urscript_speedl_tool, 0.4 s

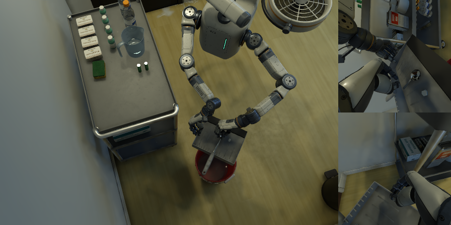R 119 1593 480, 14 81 -58, -92 32 23, 0, tips 15 38 124, 19 52 124, 4 52 125, -11 49 121, -28 51 109. L 239 1555 452, -26 79 -55, 91 1 -41, 0, tips 15 -37 124, 16 -56 125, 6 -44 74, -10 -40 66, -21 -39 60. Camera 2300, -2 93 36, 100 2 0

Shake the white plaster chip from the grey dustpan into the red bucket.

speedl(in_tool([-0.023, 0.015, 0.038, 0.00, 0.00, 0.00]), a=5) # right
rq_move(255) # right
set_thumb([0.000, 0.000, 0.000]) # right
set_index([0.000, 0.000, 0.000]) # right
set_middle([0.000, 0.000, 0.000]) # right
set_ring([0.000, 0.000, 0.000]) # right
set_little([0.000, 0.000, 0.000]) # right
speedl(in_tool([0.027, 0.001, 0.037, 0.00, 0.00, 0.00]), a=5) # left
rq_move(254) # left
set_thumb([0.000, 0.000, 0.000]) # left
set_index([0.000, 0.000, 0.000]) # left
set_middle([0.000, 0.000, 0.000]) # left
set_ring([0.000, 0.000, 0.000]) # left
set_little([0.000, 0.000, 0.000]) # left
